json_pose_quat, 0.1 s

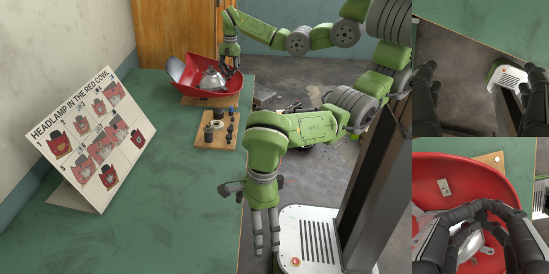R 518 -371 58, 0 0 -100, -98 18 0, 0, tips 18 -2 144, 18 6 147, -18 5 145, -18 -4 145. L 362 507 126, 0 0 -100, 36 -93 0, 126, tips 18 74 147, 18 -74 147, -18 -74 147, -18 74 147. Base. Camera 387 979 730, 14 -78 -61, -99 -17 -2
{"right": {"position": [0.518, -0.371, 0.058], "rotation": [0.001, -0.640, 0.768, 0.000], "gripper": 0.000, "thumb": [0.018, -0.002, 0.144], "index": [0.018, 0.006, 0.147], "middle": [-0.018, 0.005, 0.145], "ring": [-0.018, -0.004, 0.145]}, "left": {"position": [0.362, 0.507, 0.126], "rotation": [0.000, -0.984, -0.181, -0.001], "gripper": 0.126, "thumb": [0.018, 0.074, 0.147], "index": [0.018, -0.074, 0.147], "middle": [-0.018, -0.074, 0.147], "ring": [-0.018, 0.074, 0.147]}, "base": [0.000, 0.000, 0.000]}

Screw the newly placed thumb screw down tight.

{"right": {"position": [0.517, -0.371, 0.058], "rotation": [0.001, -0.427, 0.904, -0.001], "thumb": [0.018, 0.038, 0.109], "index": [0.018, -0.049, 0.084], "middle": [-0.018, -0.047, 0.086], "ring": [-0.018, 0.047, 0.087]}, "left": {"position": [0.362, 0.506, 0.125]}}
